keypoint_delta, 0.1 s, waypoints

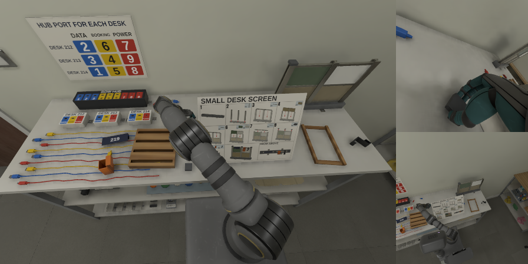R -58 674 557, 0 100 0, 85 0 52, 27, tips 13 19 104, 18 59 105, 3 59 105. Base. Camera 694, 0 81 59, 100 0 0

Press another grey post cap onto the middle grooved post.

R520420514515499496485501488t501508499i500495499m500496499 B500500500
